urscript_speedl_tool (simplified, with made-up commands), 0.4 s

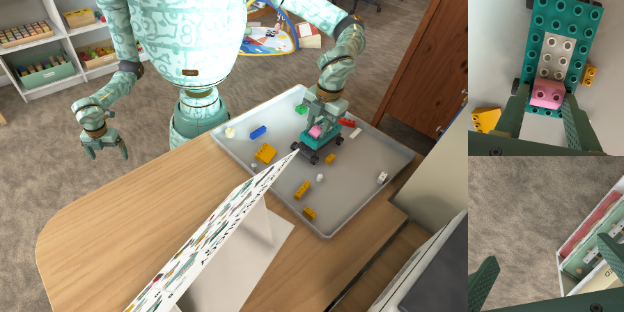R -451 771 694, 0 100 0, 100 0 -2, 110. L 251 560 616, 0 100 0, 66 0 -75, 37. Base. Camera 1440, 1 74 67, 100 -1 0

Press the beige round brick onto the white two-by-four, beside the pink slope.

right: speedl(in_tool([0.000, 0.000, 0.000, 0.00, 0.00, 0.00]), a=5)
right: rq_move(0)
left: speedl(in_tool([-0.053, -0.079, -0.076, 0.00, 0.00, 0.27]), a=5)
left: rq_move(147)
set_base([0.000, 0.000, 0.000])
